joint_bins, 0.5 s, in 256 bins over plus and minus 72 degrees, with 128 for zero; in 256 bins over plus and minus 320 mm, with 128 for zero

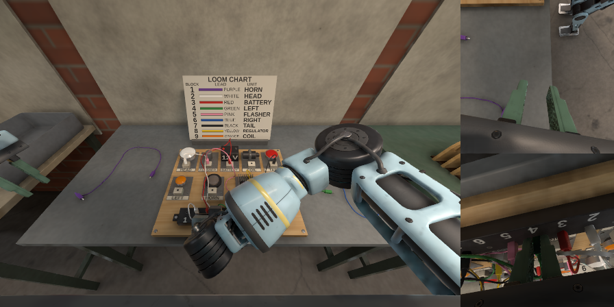R joints 111 -1 -115 117 42 -93 127, 397 38 60, 64 -1 -77, 1 100 0, 11. L joints 133 87 -98 102 111 -99 94, 389 469 233, -7 -29 -96, -97 26 -1, 28. Torso joints 431. Base. Head 0 45. Camera 182 0 544, 71 0 -70, 0 -100 0

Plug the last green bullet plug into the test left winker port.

128 128 129 129 129 126 129 60 128 128 128 128 128 128 128 64 128 128 128 128 128 128
